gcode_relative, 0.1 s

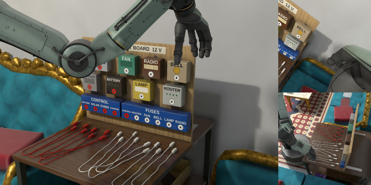R 587 -476 469, 0 0 -100, 100 0 0, 115, tips 19 -13 148, 27 125 149, 5 126 150, -16 126 145. Base. Camera -376 -981 694, 77 56 -31, 59 -81 -1

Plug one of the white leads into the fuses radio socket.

M100 (base) 6.4 0.1 1.4
